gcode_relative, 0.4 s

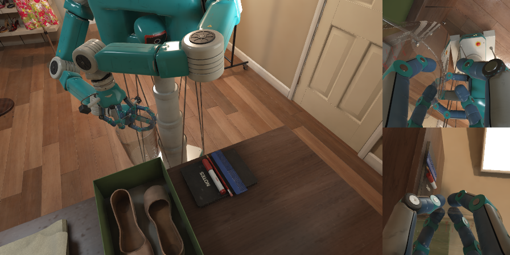R 327 117 101, 1 99 -11, 68 8 73, 10, tips 0 -11 122, 12 0 123, 0 12 123, -12 0 123. L 410 66 167, 2 16 -99, 58 -81 -12, 39, tips 0 26 123, 25 0 123, 0 -27 123, -25 0 123. Camera 824 478 663, -65 -28 -71, -36 93 -3

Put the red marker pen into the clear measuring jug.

T1 G91 G1 X0.0 Y0.0 Z0.0 A0.0 B0.0 C0.0 S0.0
T2 G91 G1 X-1.4 Y22.7 Z42.9 A0.4 B-2.9 C3.5 S38.8
